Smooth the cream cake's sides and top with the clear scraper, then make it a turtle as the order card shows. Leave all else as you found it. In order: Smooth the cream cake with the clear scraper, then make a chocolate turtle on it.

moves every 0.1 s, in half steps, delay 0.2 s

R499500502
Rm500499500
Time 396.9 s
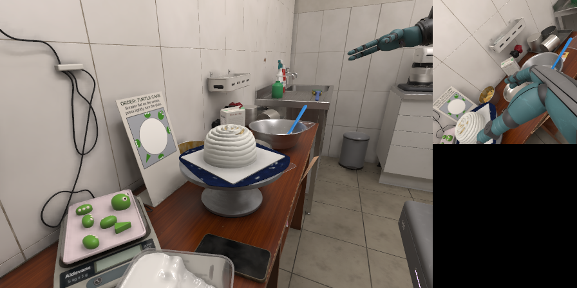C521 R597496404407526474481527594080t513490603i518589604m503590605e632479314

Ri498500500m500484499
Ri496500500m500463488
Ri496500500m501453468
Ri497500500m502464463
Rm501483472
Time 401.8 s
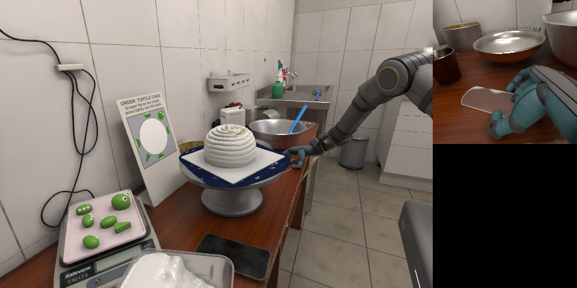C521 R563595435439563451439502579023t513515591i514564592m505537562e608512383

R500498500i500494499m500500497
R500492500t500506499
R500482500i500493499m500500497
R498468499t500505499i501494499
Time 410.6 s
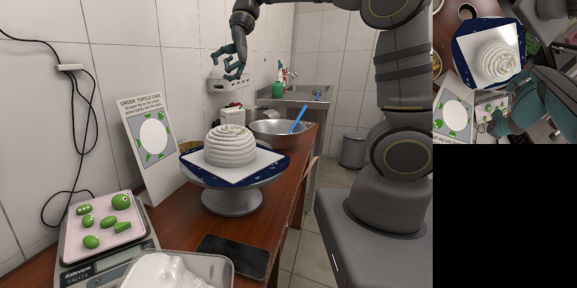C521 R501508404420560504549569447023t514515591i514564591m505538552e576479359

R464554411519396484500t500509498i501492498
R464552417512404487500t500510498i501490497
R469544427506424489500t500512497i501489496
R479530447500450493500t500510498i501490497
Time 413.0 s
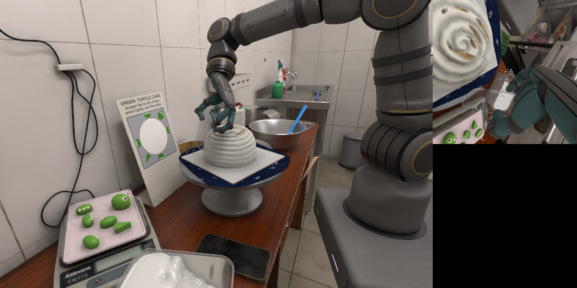C521 R493535371436575484562539432023t514515591i514564591m505538552e571479353

R537552520500500500500
R539534511503484502500
R537514500506464505500
R540504490507442510500
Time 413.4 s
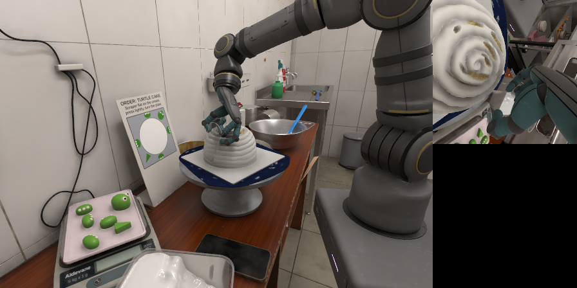C521 R497544373436575484561538431023t514515591i514564592m505538552e571479352

R547502490508426513500t500508498i501492498
R554502498507418515500t500509498i501491497
R555502506505416514500t500511497i501489496
R555502513502416514500t500512497i501488496
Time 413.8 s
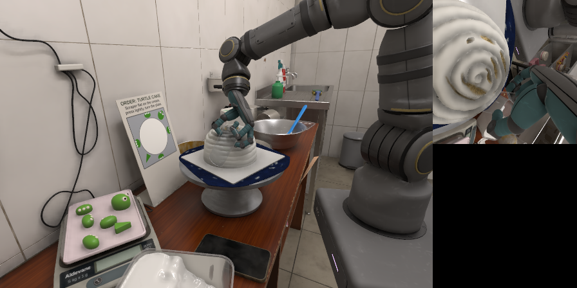C521 R505545371440572465578545457023t513515591i514564592m505538552e574479353

R550502520501414513500t500514496i502486495
R546502529500414510500t501515496i503485495
R540502534500414507500
R533502539498414503500
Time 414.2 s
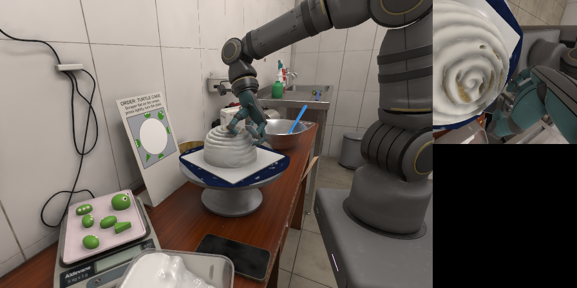C521 R515545373458568440585553501023t513515591i513564591m505538552e574479353

R528500543500414500500
R520498544502414497500
R513498547505414496500t501514496i501487495
R506498546508414493500
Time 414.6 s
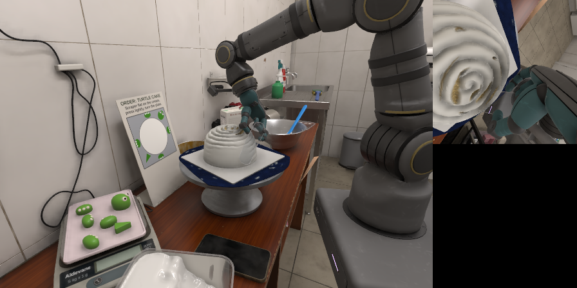C521 R522545379492568427573554542023t513515591i515564592m505538552e569480353

R500496544510416493500t501513496
R495496541515416493500
R490496537518416496500
R487496535520416497500
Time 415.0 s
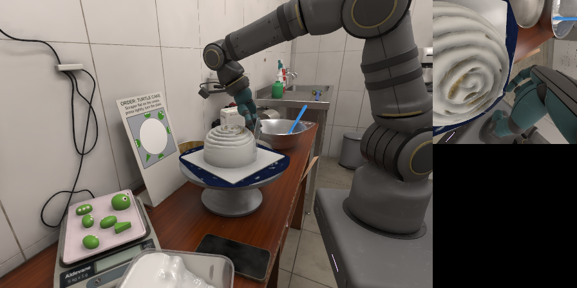C521 R525545387531570436544549575023t513515591i514564592m505538552e564482353

R485496534520416500500
R482496531520416503500
R479496529519416504500
R474496528518416506500
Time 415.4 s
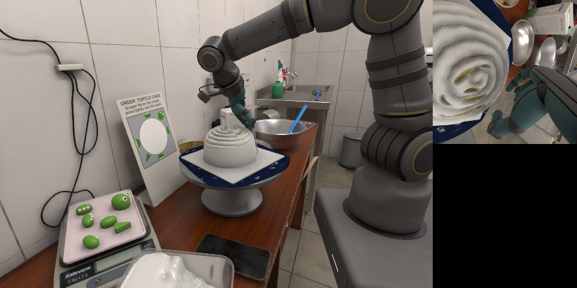C521 R523544394557575468501539592023t513515591i514564592m505538552e566481351

R473496527514416508500t501512496i501489496
R468498526510416507500t501513496i501488496
R465498524505416506500
R460500520503416502500
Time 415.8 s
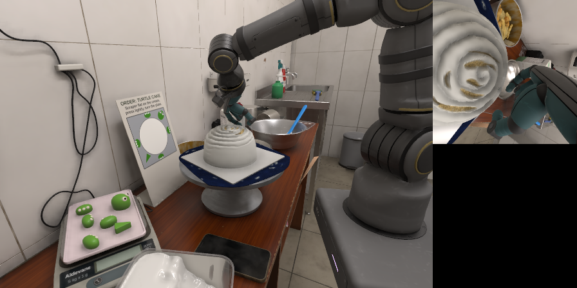C521 R519544401561579506453529584023t513515591i514564592m505538552e575478351

R457500518498416499500t501511497i502489496
R452502514496416495500i502490496
R448502509496416489500t501510497i502491497
R447502501496416485500i501491497
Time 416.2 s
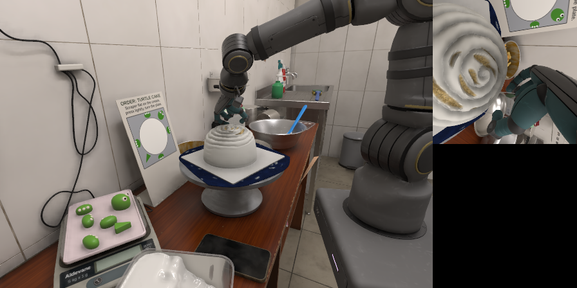C521 R512544405549579536418528550023t513515591i513564592m505538552e582477353

R446502492497416483500t501509497
R445502484500416480500t500512497i501489496
R445504477504416478500i502488496
R451504469508416476500t500513496
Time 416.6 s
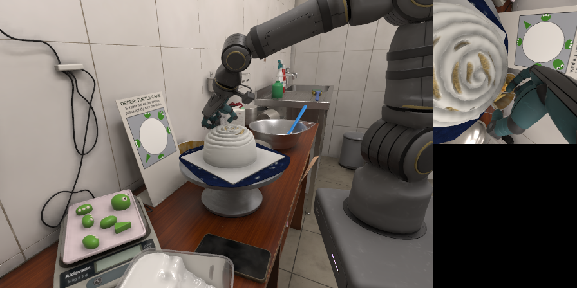C521 R502544405533577555407537504023t514515591i513564592m505538552e581478353

R457506461509416477500t501513496
R464506454513418479500
R471506449514418481500
R479506445517418483500t500511497i501489496
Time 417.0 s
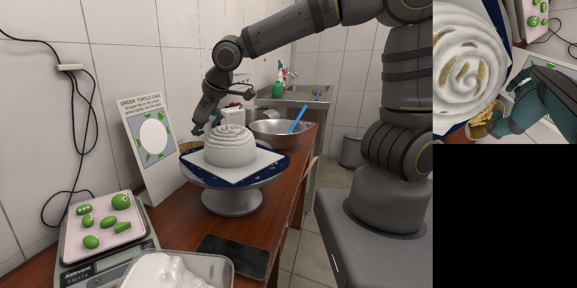C521 R493545400511571570422550462023t513515591i514564592m505538552e577478352

R487506443518416486500t500510497i501490496
R497506443518416489500i501490497
R505506442519416491500t500509498i501491497
R514504443516416495500e553498522
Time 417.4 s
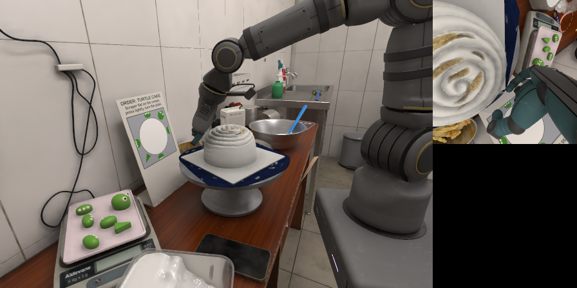C521 R488546390481563575453561436023t513515591i513564592m505538552e579478352

R523506445517416497500
R531506451516416499500t501511497i502490496
R538506456514416501500t501512497i502488496
R544506460513416502500t501513496
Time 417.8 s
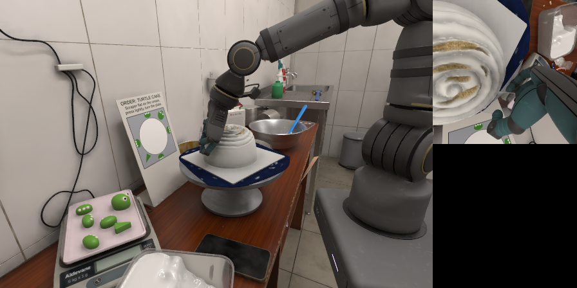C521 R490547380447557563490570429023t513515591i513564592m505538552e587477355

R549506467512414504500
R555506476511414506500
R555504483510416507500e572550591
R534500480506436505500t500512497e547546584
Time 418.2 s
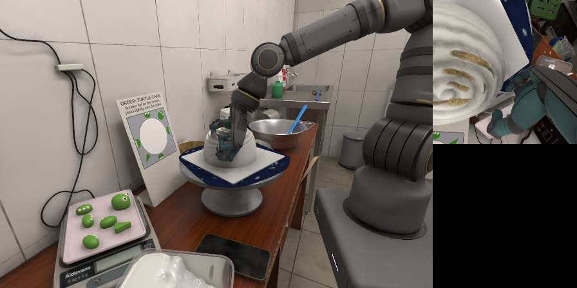C521 R497547372421551533523576439023t514515591i514564592m505538552e600480363

R509496477505460504500t500511497i501489496e514532565
R494494481503482500500t500507498i501493497e496514532
Rt500504499i501495499
Rm500500501
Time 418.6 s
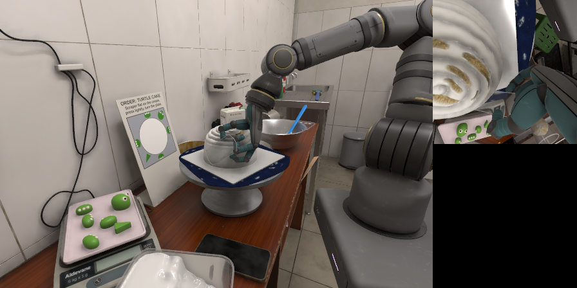C521 R502547367412548505540579454023t513515591i513564592m505538552e609487377

Rt500505498i501494498
Rt500506499
R497496500
R498480499e500504507
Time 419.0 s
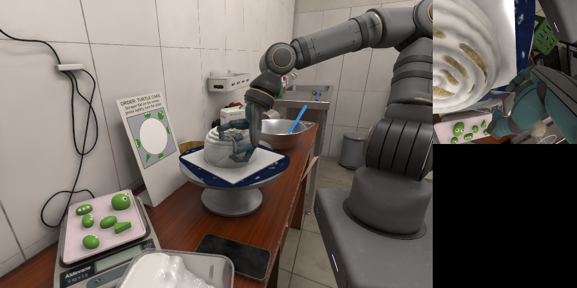C521 R502547367412548504541579454023t513515591i514564592m505538553e608488379

R498454499498502496500e501506513
R505416506498506489500e498504509
R515386516497510480500
R537378537496514472500t500507498
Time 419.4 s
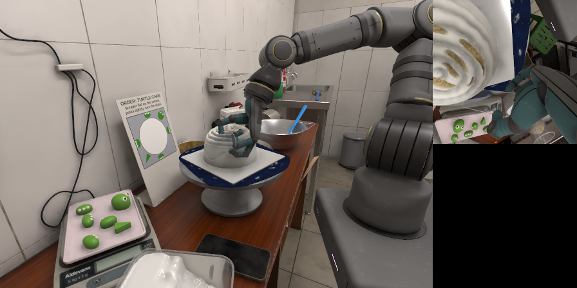C521 R502542366413549504542578454023t513515591i514564592m505538553e608488380

R557390557496518465500t501509498i501492498
R575424577495522459500t501510497i501491497
R583460586498524456500t501511497i501490497
R577506584498524456500t501512497i502488496
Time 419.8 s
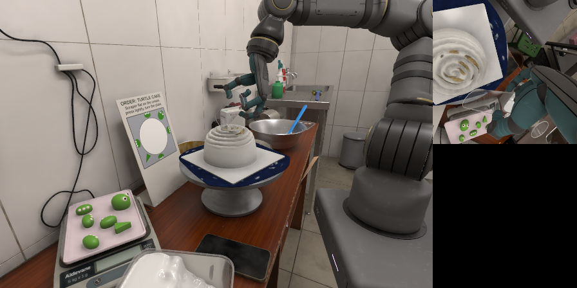C521 R509523373423563510550569448023t513515591i514564592m505538553e608488379

R563542573501524458500t501514496i502487495
R538576553502520464500m500500499
R513592529503516472500
R485586507501508481500t500512497i501489496
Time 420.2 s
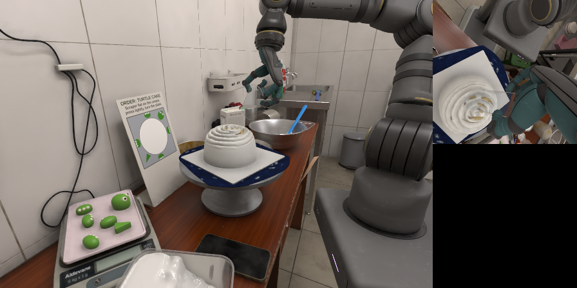C521 R523525387443580519558555440023t513515591i514564592m505538553e607486376

R468566489502506491500t501513496i502488496
R471538476504520498500i502487495
R484514468506540502500
R491504458509562504500t500512497i501489496
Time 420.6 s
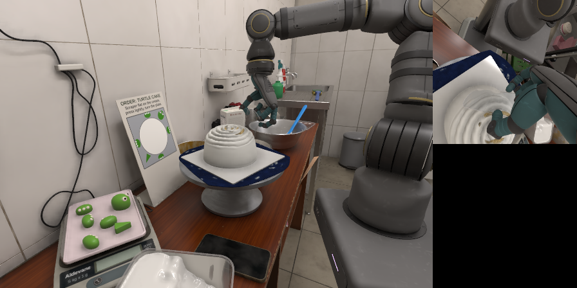C521 R521539389453585523560550437023t513515591i514564592m505538552e602483374

R487502453512576504500t500508498i501493498
R477504451513584502500t500506498i501494498
R467504453514586501500t500507498
R459506458514588498500t500506498
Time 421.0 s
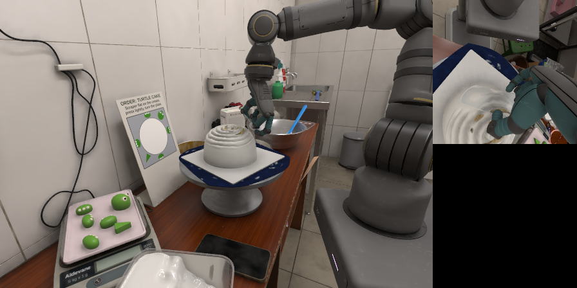C521 R519540382464582544532555423023t513515591i514564592m505538552e602482369

R454506464512588497500
R449504472511588496500
R446504482509588494500t500507499
R443504490508586493500
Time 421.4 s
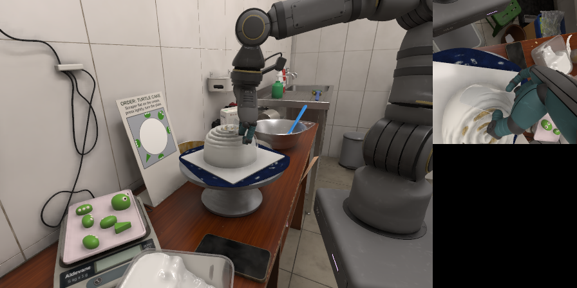C521 R513541375494578562491562422023t513515591i514564592m505538552e594478360

R441504499505586494500
R442504507505586494500
R444502516504588495500t500507498i500493498
R448502524502588494500
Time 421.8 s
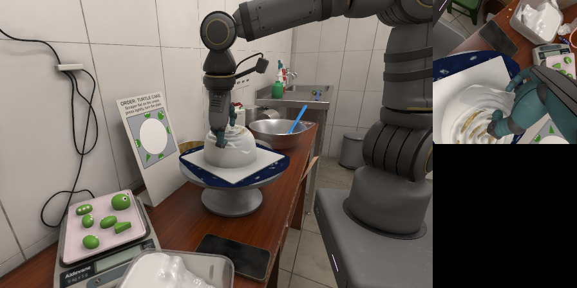C521 R505541373530575559457566439023t513515591i514564592m505538552e578478350

R452502532501588496500
R457502538500586497500i501494498
R462502544501586498500
R472500549500586500500
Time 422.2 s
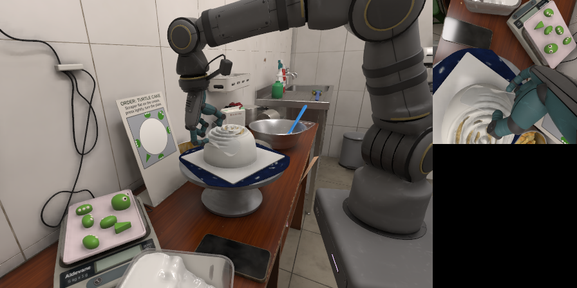C521 R497541377559572536434569470023t513515591i513564592m505538552e560483345

R476500552502588501500
R485498554502588501500e457532521
R492498554503588502500e467526521
R501498553505586504500e479518519
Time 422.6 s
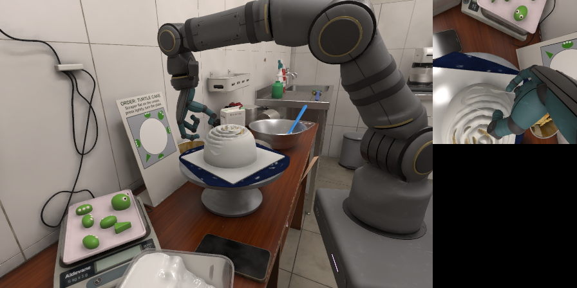C521 R492541384569572501428569507023t513515591i514564592m505538552e549490347

R506496552506588505500
R513496549508588506500
R520496547509588504500
R524496542510586503500
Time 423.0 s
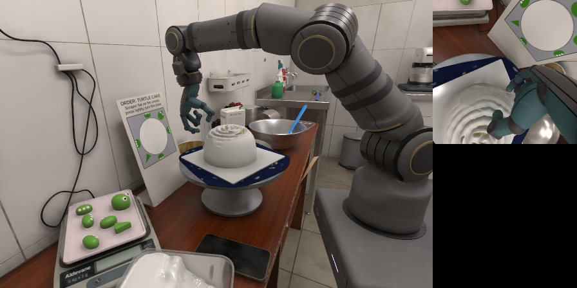C521 R491541391559574468441567545023t513515591i514564592m505538552e544494351

R529496539510586500500
R532494534511586498500
R536496529511586498500e509490484
R538496523512586497500
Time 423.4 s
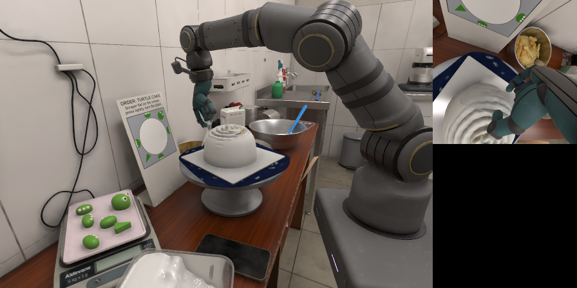C521 R495541398535577447472563572023t513515591i514564592m505538552e545493352

R540496520511586496500
R542496514509586494500
R543496509508588493500
R544496505505588494500
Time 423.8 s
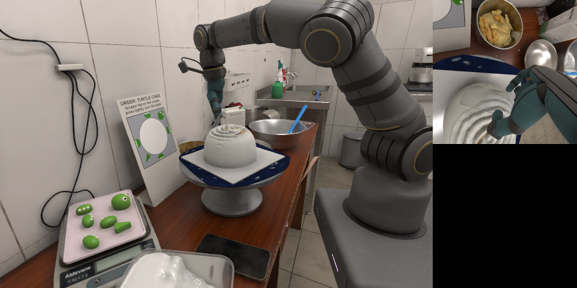C521 R501540402507580441514558580023t513515591i514564592m505538552e547491349

R543498502505588494500e509496477
R545498496501586496500e509496474
R544500490501586496500
R545500486498588499500
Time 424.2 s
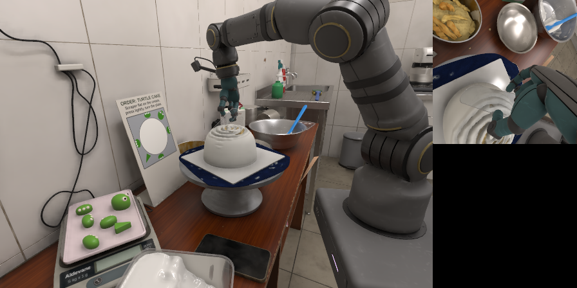C521 R507540403479583448555554563023t513515591i514564592m505538552e550489346

R544500480500588500500
R542500474499588502500
R538500468499586504500
R533500462501586506500
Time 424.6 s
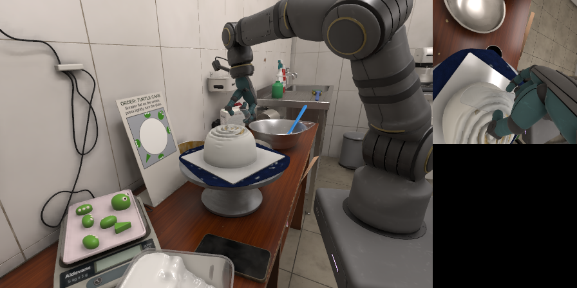C521 R514540400456582465580554527023t513515591i514564592m505538552e553488340

R528502459502586507500
R523502452502588507500
R517502450502586507500
R510504453507576508500t501508498i501492497
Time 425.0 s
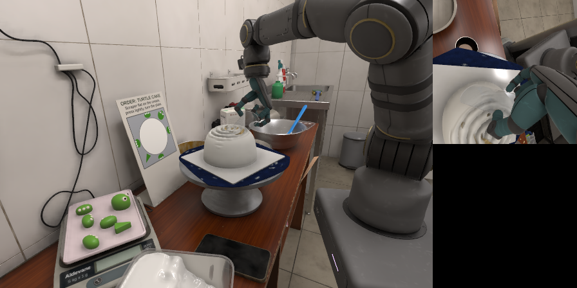C521 R520540395441581493580557484023t513515591i514564592m505538552e555489329

R506506458516560509500t501510498i501490497
R502508457535540503500t501507499i501493498
R495508456552524494500t500508498i501492497
R480502463557510467500t501510497i502490497
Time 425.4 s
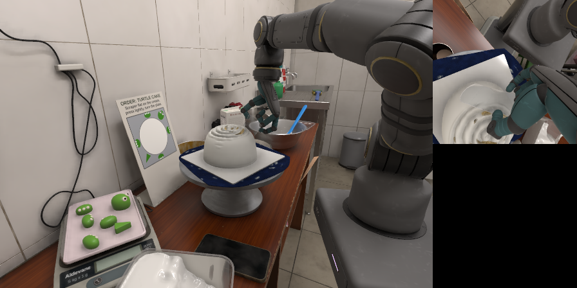C521 R522541387441576525563564456023t513515591i513564592m505538552e555499314

R469494477550502445500t500509498i501492498
R464490498536492434500t500507498i501493498
R467488511521486438500
R479490515508488459500
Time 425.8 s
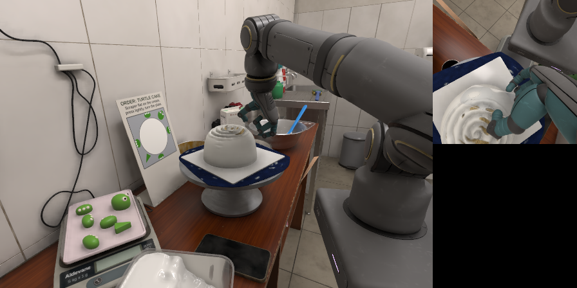C521 R519541382458574553574561472023t513515591i514564592m505538552e555516299

R490494510501494478500
hold
hold
hold
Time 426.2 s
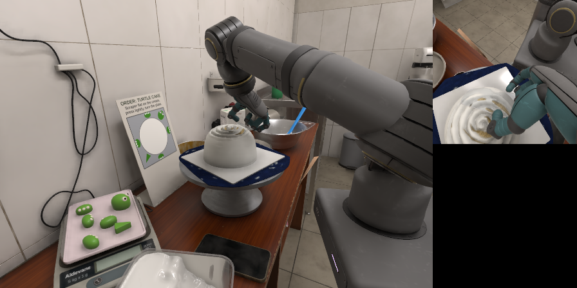C521 R516539384474579555588543480023t513515591i514564592m505538552e549519302

hold
hold
R500498503
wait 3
R504500511496478499500
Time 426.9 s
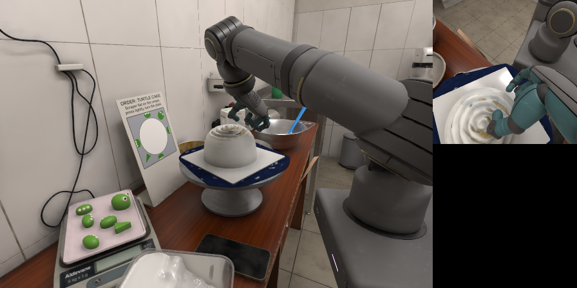C521 R516539384474579555588543480023t513515591i514564592m505538552e549518303

R506498522490456497500
R506496532486432495500
R502496538484418491500
R496496539488410489500
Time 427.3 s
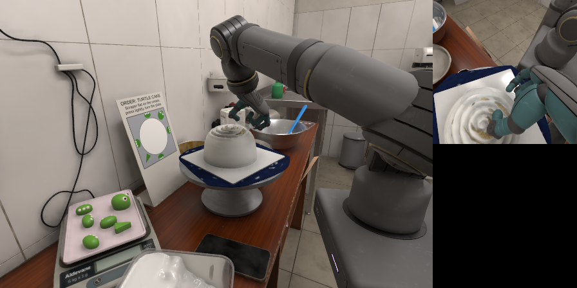C521 R517539386466581548590542492023t513515591i514564592m505538552e550516302

R489496539492408487500t500508498i501492497
R484494535497408488500t500510498i501490497
R480496530498408489500t501511497i502489496
R480496527500406493500t500513497i502488496
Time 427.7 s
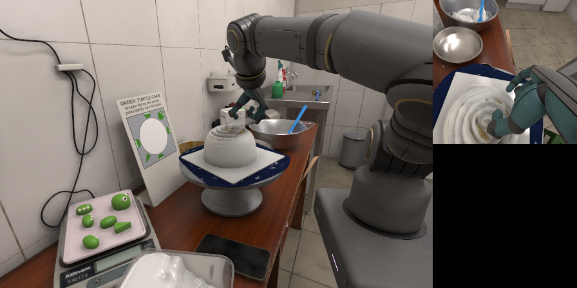C521 R515539391454587520585537537023t513515591i513564592m505538552e556506305

R478498523502406494500t500509498i501492498
R477498521502406497500t500507498i501493498
R476500519501406498500
R475500517500408500500
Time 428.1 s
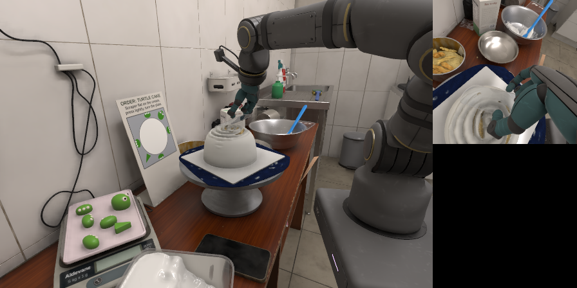C521 R512538395455589493553533578023t513515591i514564592m505538552e564496310

R475502514499406502500
R474500511498406503500
R472502507496406502500
R471502506496408502500
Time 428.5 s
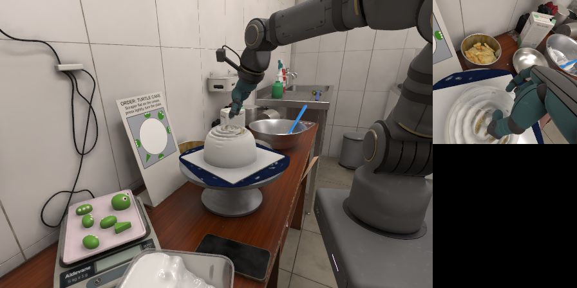C521 R508538396466589470503534594023t513515591i514564592m505538552e572486321

R470502500496406502500
R470500497496406502500
R470500493496406499500
R471500489496408499500e518506635
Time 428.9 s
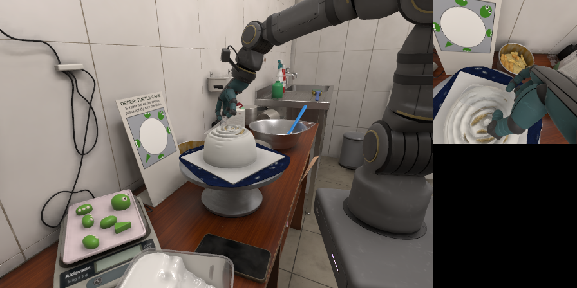C521 R504538396487588453452536580023t513515591i514564592m505538552e578479340

R475500484497408500500
R477502478498406499500
R482502474500406500500
R487500471502408501500
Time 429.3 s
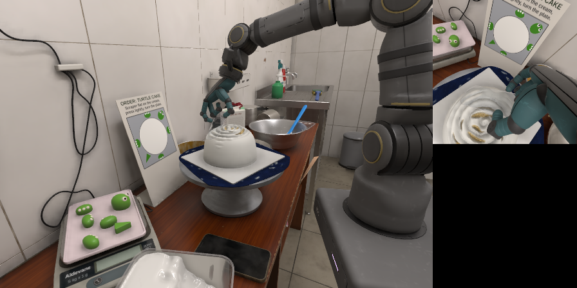C521 R500538394515587452417537542023t513515591i514564592m505538552e581479363

R492498467502408504500e475530558
R502496464504408508500
R510494466505408514500
R527492473504412525500
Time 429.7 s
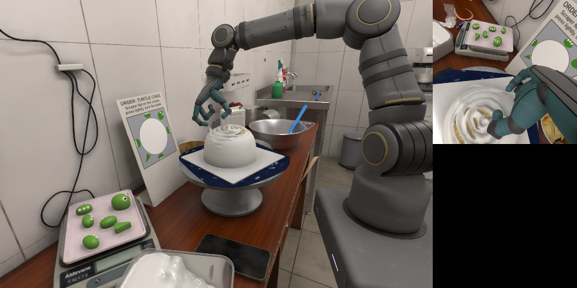C521 R499538389537587469407536491023t513515591i514564592m505538552e578484378

R539488484500418537500
R552488504489432549500
R557490524473448557500
R555500550452470559500t501509498i501491497e583546566
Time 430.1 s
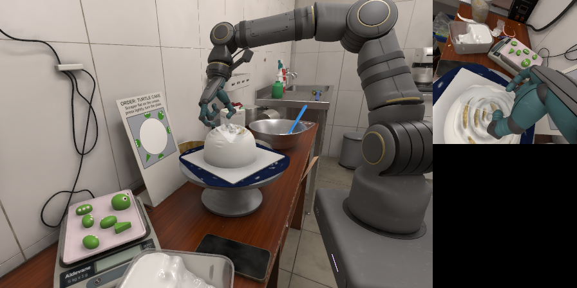C521 R503537385533594490419522445023t513515591i514564592m505538552e580486382

R548508570434488553500t501510497i501489496
R535520580419502540500t501512497i501488496
R522530581413512523500t501513496i502487495
R507538575412516505500t501515496i503486495
